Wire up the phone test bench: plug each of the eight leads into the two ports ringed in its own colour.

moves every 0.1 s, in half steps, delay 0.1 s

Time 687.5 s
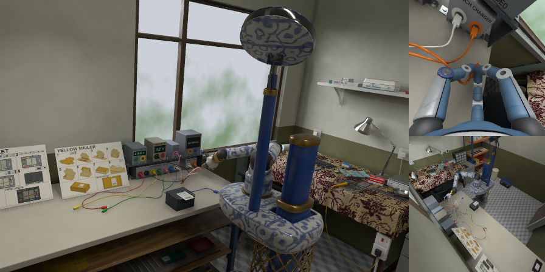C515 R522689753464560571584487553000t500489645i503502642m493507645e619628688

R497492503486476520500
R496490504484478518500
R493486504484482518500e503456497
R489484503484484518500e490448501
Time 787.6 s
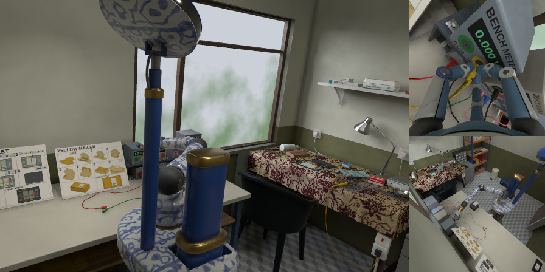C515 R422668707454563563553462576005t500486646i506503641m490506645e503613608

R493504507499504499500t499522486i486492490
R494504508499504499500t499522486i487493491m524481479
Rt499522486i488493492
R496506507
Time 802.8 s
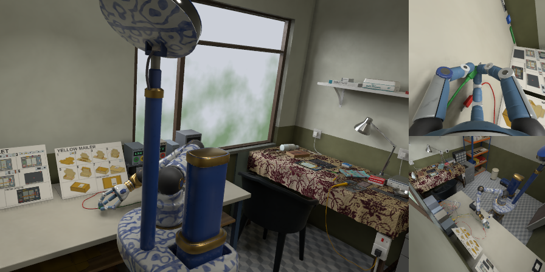C515 R391693592429549449429456556006t500486646i507504644m491507646e499616609

hold
Rm509489493
hold
R500496503500504500500
R503492506500510497500
R506488511501518496500
R509484514503526497500
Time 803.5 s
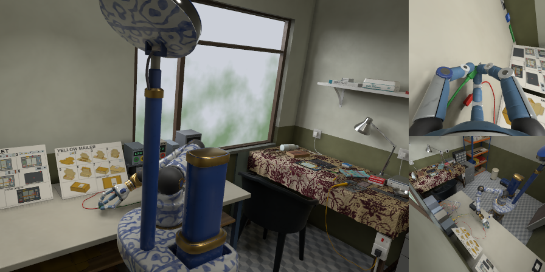C515 R391693592428549451431457558006t500486646i507504643m490507645e500615609

R510480518503530497500
R510478521501534496500
R510478521501534496500
R511478523501536496500i496498498m509488493
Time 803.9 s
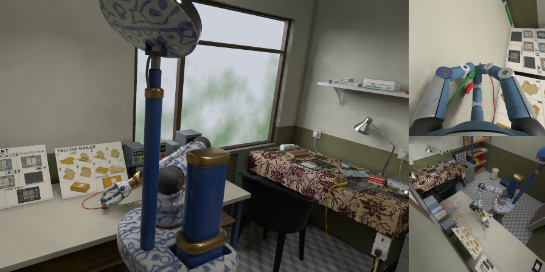C515 R393689597421552468444457571006t500486646i507504643m490507645e508610605

R516478530501536496500
R518478535500534494500
R523480540500534494500
R526478542500536494500
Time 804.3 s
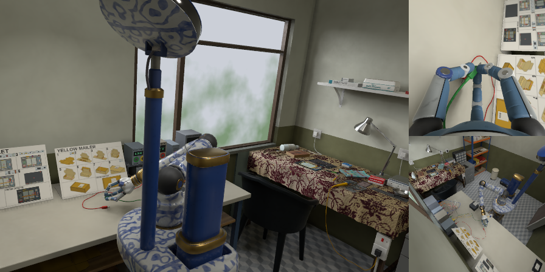C515 R396684604417555490463459583006t500486646i507504644m490507646e514604601

R527478547500536494500
R527478549500534494500
R527478549500534494500
R527478549500536494500
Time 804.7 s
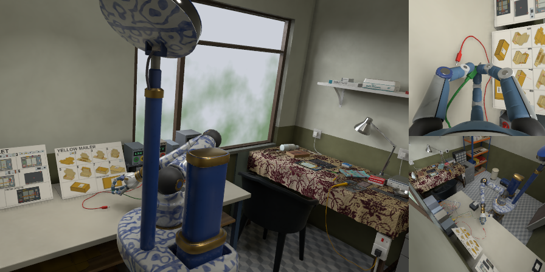C515 R402680614419558512484460590006t500486646i507504644m490507646e518598597

R527480549500536494500t500511494i497499498m509487492
R528478551500536494500
R528478554499534496500
R527478558497534494500
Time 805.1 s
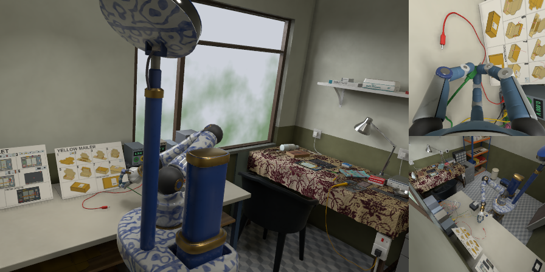C515 R408675626428561532507461592006t500486646i507504643m490506645e518590593

R527480572497534494500
R530480589499534496500
R530482600499530496500m510487492
R530482606497526497500
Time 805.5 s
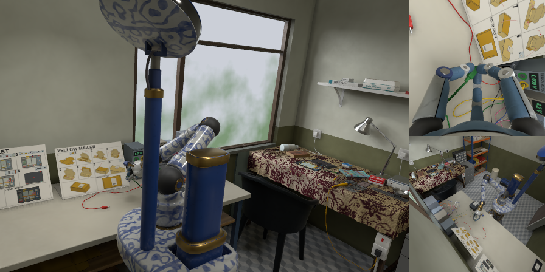C515 R414670642439564547528462588006t500486646i507504643m490506645e514582591

R528482607497524497500t500513493i495498497m511485490
R528484605499524496500t500514493i493497496m513484489
R520488590500520497500t500515492i492496495m514484488
R513492578500516497500i493496496
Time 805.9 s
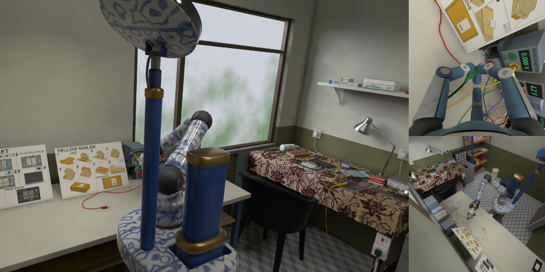C515 R421667665450566556543463583006t500486646i506504643m490506645e503575591

R503498565500510497500t500514492
R493502555500506497500
R487506550
R483506548500502500500
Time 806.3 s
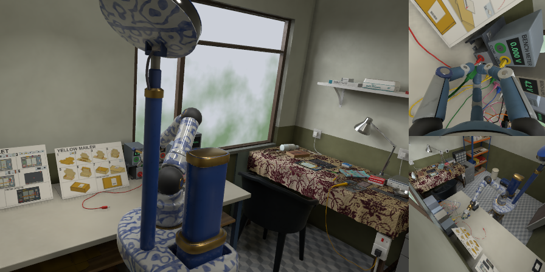C515 R422666680455567559549463579006t500486646i506504643m490506645e491574594

R480508548t500513493i495498497m512485489
R480508548t500514493i494497497m513484489
R484506541t500513493i495498497m512485489
R487504533t500511495i498499499m509487492
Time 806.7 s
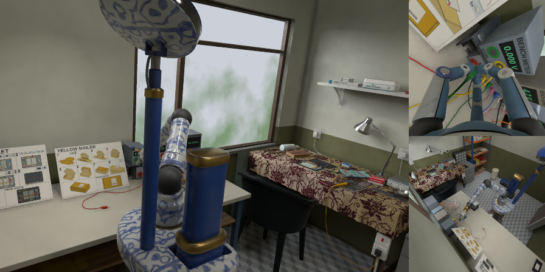C515 R418668690455567559549463579006t500486646i506504643m490506645e480577598

R493502518i499500500
Rm509487493
hold
R500500500
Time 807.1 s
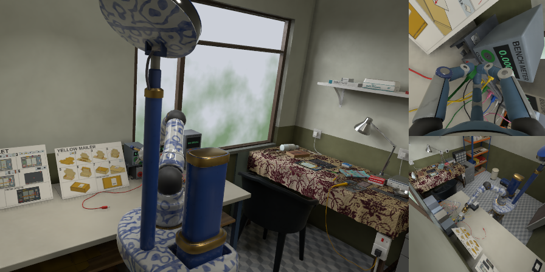C515 R416668695456567559549463579006t500486646i506504644m490506645e474579599

hold
hold
R496498507
R492496514503500500500
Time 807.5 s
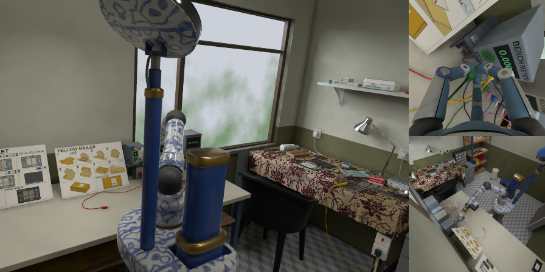C515 R416668695456567559549463579006t500486646i506504644m490506646e474579599

R487496516
R492494514
R493496507
hold
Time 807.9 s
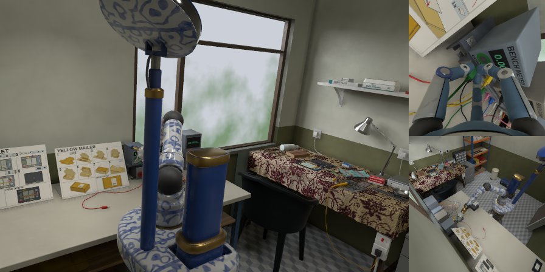C515 R414667698456567560549462578006t500486646i506504644m490506646e471581600

hold
R497498503501500501500
R494498508
R496498507503500500500
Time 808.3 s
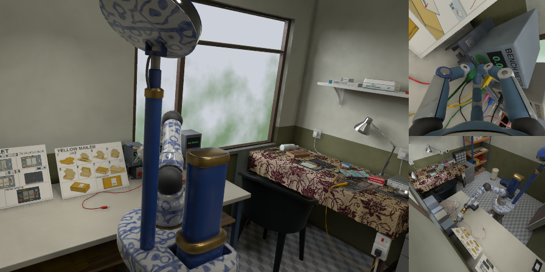C515 R414667698456566560549462578006t500486646i506504644m490506646e471581600

hold
hold
hold
R500500500
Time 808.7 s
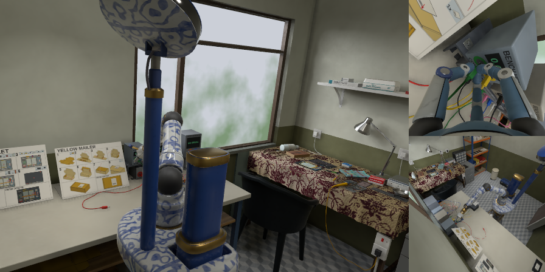C515 R413667699455565561549461578006t500486646i506504644m490506646e471582600

R500502500500498500500
R497502503
R496500507
R494500508t500512494i500500499
R493500507
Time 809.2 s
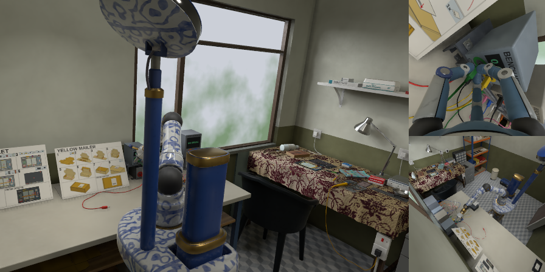C515 R412667700455565561549461578006t500486646i506504644m490506646e470582601

R493498507t500513493i499499499m511486490
R493498507t500514492i497498498m513486489
Rt500516492i490494494m515486489
Rt500515492i493496495
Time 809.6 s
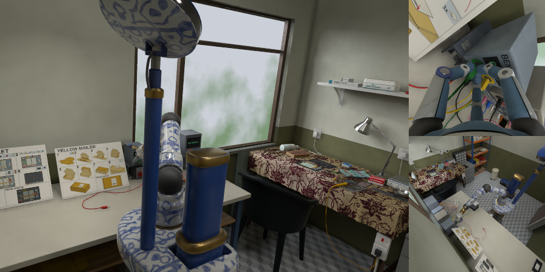C515 R412667701455566561549461578006t500486646i506504643m490506645e468583601

R497502503
Ri494496496
Rt500518490i492495495m518484486
R496504504503500500500t500520489i490493493m521483483
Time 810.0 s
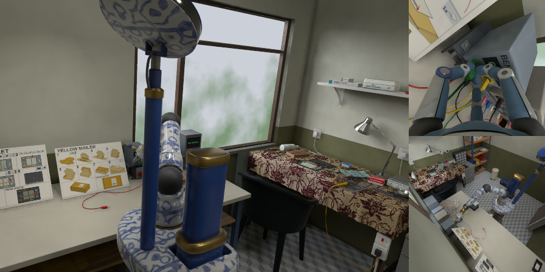C515 R411667701455565561549461578005t500486646i505503642m489505646e468583601

R496504504504498501500t500520488i489493492
R496504507503498503500i490493493m522483482
R496504507503498503500i490494493
R494504506
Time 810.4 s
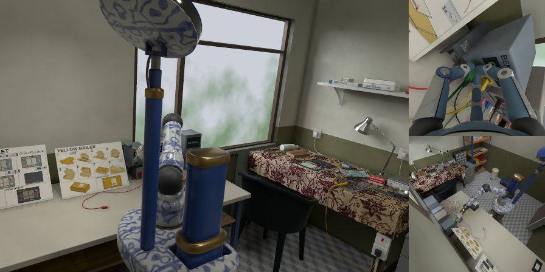C515 R411667701454564562549460578004t500486646i504503641m489505645e471584602

R493504507
hold
Ri491495495
hold
hold
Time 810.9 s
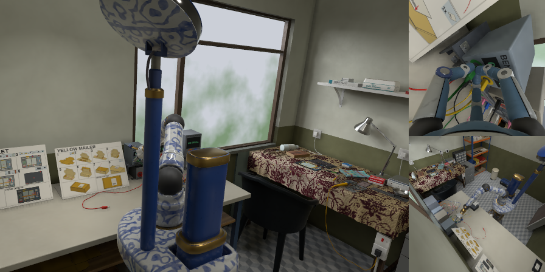C515 R411667701453563562549460578004t500486646i504502641m489505645e472585602

R496504504t499519489i493495496m521483483
R499504501t500514492i495497497m516487488
Rt500505498i498499499m506495497
Rt500499500i500500499m499500500
Rt500499500i501501500
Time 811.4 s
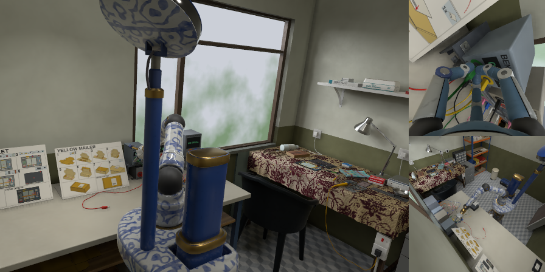C515 R411667701453563562548460578005t500485646i504503642m489506646e473585602

R503504497501500501500t500499499i502501500m499501499
R521508473504500504500t500499500m499500500
R535508453507498507500i508504505m500501500e637532504
R525504466510498510500t500505499i499499501m506496498e629556507
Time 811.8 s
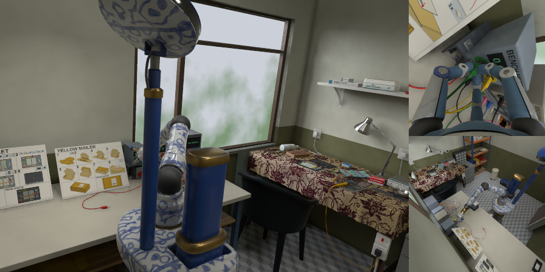C515 R414668698452561563549459577011t500484646i508505643m487507646e480586603

R506500492511498511500m507497497e592572510
R496504501511498511500t500505498i496497498m507496497e568572508
R501502501510500510500m504498499
R500502500507500507500t500502499i497499499
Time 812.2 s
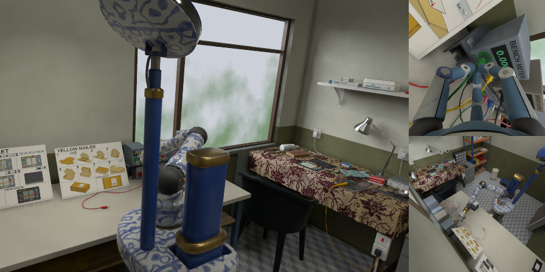C515 R416669695448553567551457574005t500488645i508504644m491505644e501599605

R499504501
R499502501
hold
R497500503
R496498504
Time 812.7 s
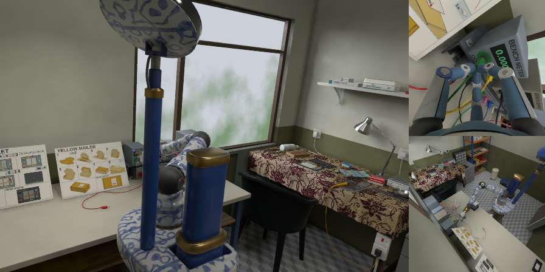C515 R416669696447549569553456573004t500488645i508504644m492504645e505604605

R494498506
R493498507t500503499i497499499m504498498
R492498511t500504499i497498499
R490500513t500505498i496498498m506497496
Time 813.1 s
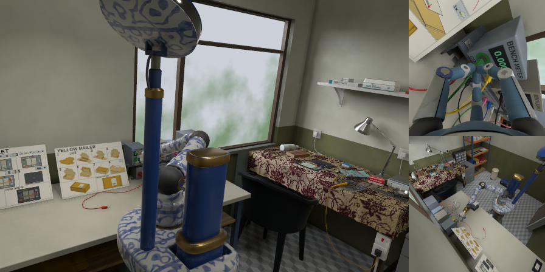C515 R416668696447550569553456573003t500488645i506503643m491504645e504603605

R487500513t500503499i499500500m504499498
R486500514m505499498
R487502516
R487502516
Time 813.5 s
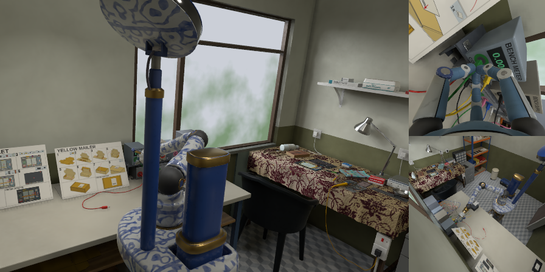C515 R415668698447550568553456573003t500489645i505504643m490504645e502603606

R487502513
hold
R489504511
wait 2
R492504508t500501500i501500500m504499499
R494504506t500497501i505502502m500502501
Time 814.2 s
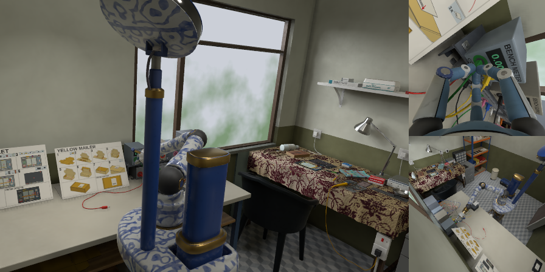C515 R414668698447550568553456573003t500489645i505504643m490504645e501602606

R497504503t500493502i510505503m495504502
R499502499t500491502i511506503m493505502
R504494493t500492502m492506502
R511482486t500497501
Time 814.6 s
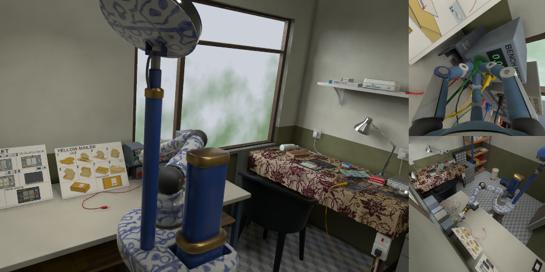C515 R414668698446550568553456573016t500483646i513508646m486507646e502603606

R514476477i502501500m498501500
R513478470
R514474460499502499500m501499500
R513474450494506497500m501500500e516456476
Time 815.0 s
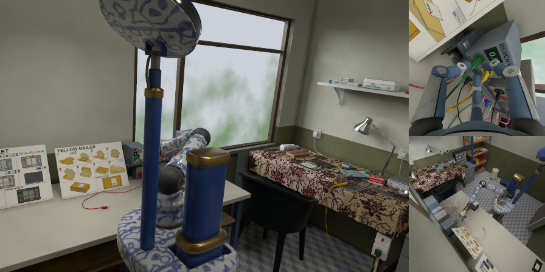C515 R416665694447549569553456573025t500480647i517510647m482511647e506599603

R500482441489514492500e490440479
R487498436483522489500
R480508435479526487500
R480512435477526486500
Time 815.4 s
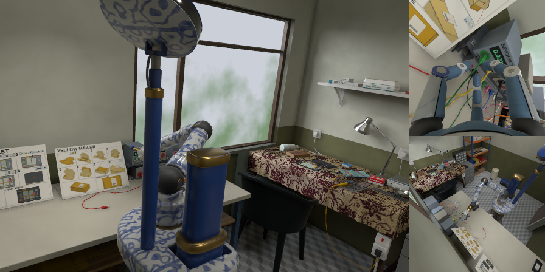C515 R417661682456557570558459570025t500480647i517510647m482510647e505588599

R479510434476528487500
R479510434475528489500e435462489
R479510434475528489500e443474492
R477510435475528489500e446484497
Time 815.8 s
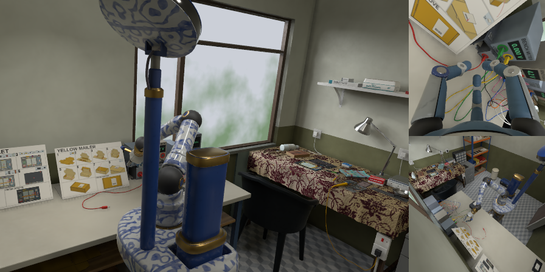C515 R413663668474571566568465564025t500480647i517510647m483510647e492577596

R477510435475528492500
R479512436475528494500
R477512441476530496500
R477512446477532497500
